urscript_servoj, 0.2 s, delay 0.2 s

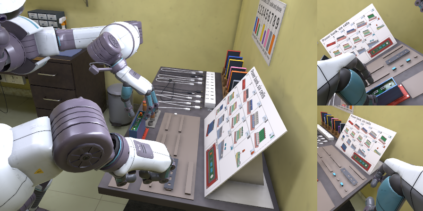R joints 120 67 -70 99 101 -67 10, 763 -325 151, -14 25 -96, 90 44 -1, 16, tips 24 33 133, 26 84 135, 9 54 93. L joints 129 36 -82 125 58 -94 87, 670 0 119, 3 -1 -100, -100 -1 -3, 32, tips 21 -32 153, 30 -83 154, 6 -84 155. Torso joints 274. Base. Camera 855 -712 578, -14 86 -50, 98 18 4
servoj([2.0940, 1.1760, -1.2159, 1.7322, 1.7548, -1.1656, 0.1744]) # right
rq_move(222) # right
set_thumb([0.024, 0.033, 0.133]) # right
set_index([0.026, 0.084, 0.135]) # right
set_middle([0.009, 0.054, 0.093]) # right
servoj([2.2508, 0.6245, -1.4353, 2.1791, 1.0118, -1.6473, 1.5137]) # left
rq_move(187) # left
set_thumb([0.021, -0.032, 0.153]) # left
set_index([0.030, -0.083, 0.154]) # left
set_middle([0.006, -0.084, 0.155]) # left
set_torso([0.274])
set_base([0.000, 0.000, 0.0000])

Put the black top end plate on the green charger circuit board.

servoj([2.1044, 1.0561, -1.3221, 1.8715, 1.3197, -1.1286, 0.7226]) # right
rq_move(221) # right
set_index([0.026, 0.083, 0.135]) # right
servoj([2.2437, 0.8659, -1.3776, 2.1801, 1.1270, -1.4403, 1.2344]) # left
rq_move(194) # left
set_thumb([0.022, -0.033, 0.154]) # left
set_index([0.030, -0.083, 0.155]) # left
set_torso([0.273])
set_base([0.000, 0.000, 0.0001])
